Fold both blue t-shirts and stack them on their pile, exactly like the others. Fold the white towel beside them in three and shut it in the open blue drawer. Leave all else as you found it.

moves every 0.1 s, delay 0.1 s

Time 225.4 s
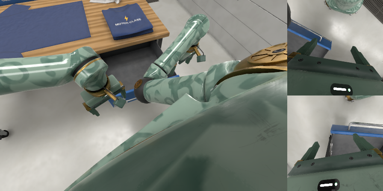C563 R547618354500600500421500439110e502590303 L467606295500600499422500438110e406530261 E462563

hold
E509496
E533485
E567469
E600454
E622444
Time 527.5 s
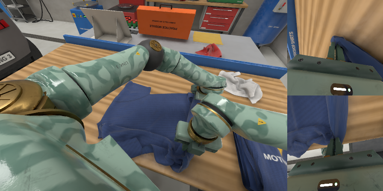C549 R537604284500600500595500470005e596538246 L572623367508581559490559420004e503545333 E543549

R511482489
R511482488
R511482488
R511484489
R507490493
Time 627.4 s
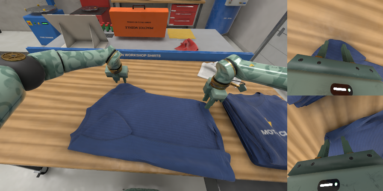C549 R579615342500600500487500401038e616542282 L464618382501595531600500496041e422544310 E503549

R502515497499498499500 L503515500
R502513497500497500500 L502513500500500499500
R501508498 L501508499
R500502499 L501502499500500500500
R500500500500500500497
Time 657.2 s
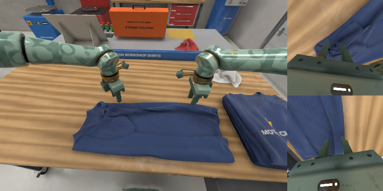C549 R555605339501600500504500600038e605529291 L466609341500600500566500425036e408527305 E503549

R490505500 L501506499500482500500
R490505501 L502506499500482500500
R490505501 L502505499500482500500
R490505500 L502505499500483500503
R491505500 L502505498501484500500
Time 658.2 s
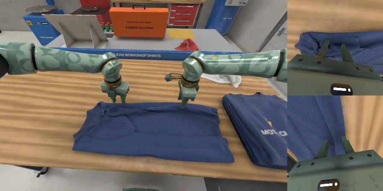C549 R545611340500600500504500600044e597533296 L468615340500600500598501479039e410533306 E503549

R493503500 L501503499500488500500
R494502500 L501503499500490500500
R495502500 L501502499500491500500
R496502500 L501502499500492500500
R497501500 L500501499500495500500
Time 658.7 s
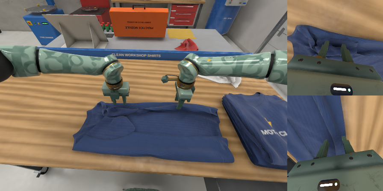C549 R541613340500600500504500600044e594535298 L468617340499600500600501500039e410535307 E503549

R499500500
L500500499
hold
hold
hold
R500504501501500500497 L500503499
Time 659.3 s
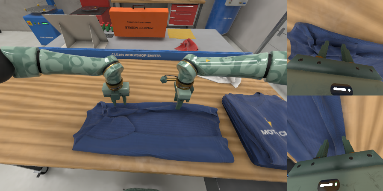C549 R541614340500600500504500600044e594535298 L469618340499600500600501505039e410535307 E503549

R501509502501501500492 L499507499
R502512503 L499510499
R502512503500500500497 L499510499500501499500
R501511503 L499509498
R501510503 L499508498
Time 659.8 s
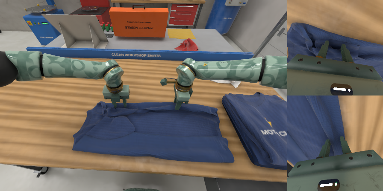C549 R541619342500600500505500600033e593538298 L468622339500600500600500504039e410538307 E503549

R501506502 L500505499
hold
hold
hold
R500500499 L500500500
R500501499 L500501500
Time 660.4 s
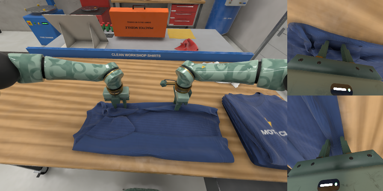C549 R542621343500600500505500600033e592540299 L468624339500600500600500504039e410539307 E503549

L500502499
R500501500 L500502499
L500502500
L500502500
R500501499 L500502499
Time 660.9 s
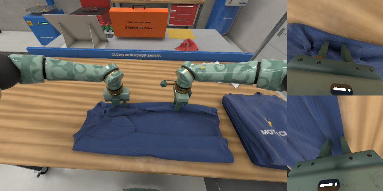C549 R542622343500600500505500600032e592540299 L468625339500600500600500504039e410540307 E503549

L500502499
L500502499
hold
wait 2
R500500500 L500500500
R500501500 L500501500
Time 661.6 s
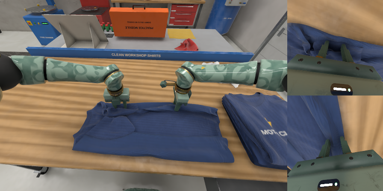C549 R542622343500600500505500600032e592540299 L468626339500600500600500504039e411540307 E503549

hold
L500502499
R500501500
hold
R500501499
hold
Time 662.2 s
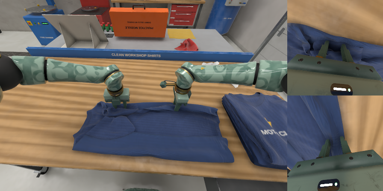C549 R542623343500600500505500600033e592541299 L468627339500600500600500504039e411541307 E503549

hold
R500500500 L500502500
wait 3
R500501500
hold
R500501500
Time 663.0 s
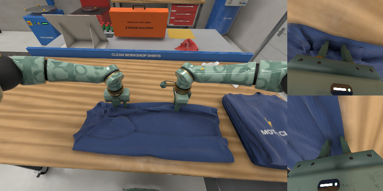C549 R542623343500600500505500600033e592541299 L468627340500600500600500504039e411541307 E503549

hold
R500501499
R500501499
R500501500
R500501500500500500497
R500501500500500500496
R500500500500500500509
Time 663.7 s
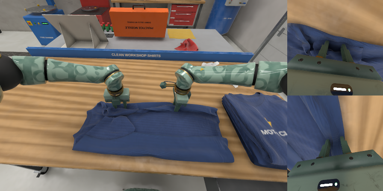C549 R541624343500600500505500600033e592541299 L468627340500600500600500504039e411541307 E503549

R500500500
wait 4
R500501500
hold
R500501499
R500502499
hold
R500501500
L500503499
hold
hold
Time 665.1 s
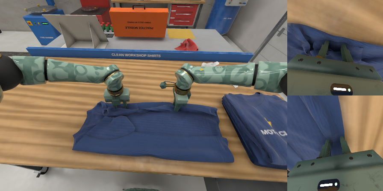C549 R541624343500600500505500600032e592542299 L468627340500600500600500504039e411541307 E503549

R500502500500500500494 L500502500500500500493
hold
hold
hold
R501501499500500499496 L499502499500500500494
hold
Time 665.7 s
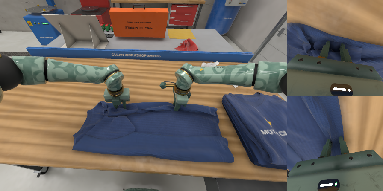C549 R541624343500600501505500600026e592542299 L468627340500600500600500504033e411541307 E503549

R500502500500500500494 L500502500500500500494
hold
R501502500500500500495 L500502500500500500493
hold
R500501500500500500496 L499503500500500500494
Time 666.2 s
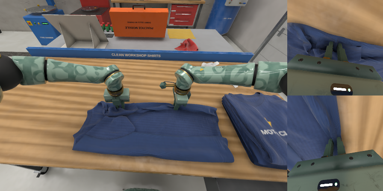C549 R541624343500600501505499600013e592541299 L468627340500600500600500504016e411541307 E503549

hold
R501502500500500500497 L500502500500500500497
hold
hold
hold
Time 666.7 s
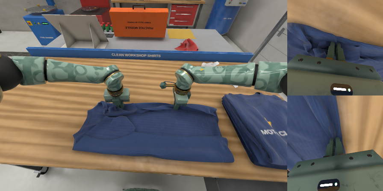C549 R541624343499600501505499600006e592541299 L468627340500600500600500504006e411541307 E503549

hold
hold
hold
hold
hold
hold
R501501500
hold
R501502500
hold
hold
hold
hold
hold
hold
hold
hold
hold
hold
hold
hold
hold
hold
hold
L499503500
hold
hold
L500502500
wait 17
L499503499
hold
L500502500
hold
hold
L499503500
hold
hold
hold
R501498501 L500497501501500501500
R501494501499500499500 L499491502502501501500
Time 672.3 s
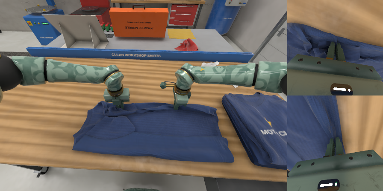C549 R541624343499600501505499600006e592541299 L468627340500600501600500504006e410541307 E503549

R501491502 L499488503503501500500
R500490501 L499486502503501500500
R500490501500500500490 L500486502503502500500
R501491501 L500487503503501500500
R500494501 L500492501
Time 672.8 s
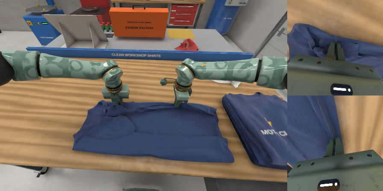C549 R542619344500600500505500600005e592539299 L468620341500600506600500501006e409537307 E503549

R500497500500500499500 L500497500
hold
hold
hold
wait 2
L500509502498501501500
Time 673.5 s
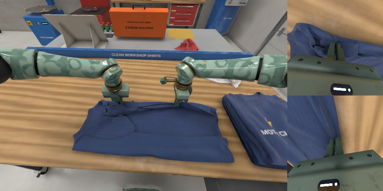C549 R542618344501600500505500600005e592538299 L468619341500600507600500502006e409536306 E503549

L500516504497501501511
L501513503498501500500
L501504501499501500517
L500499500500500500500
L499498500500500500505
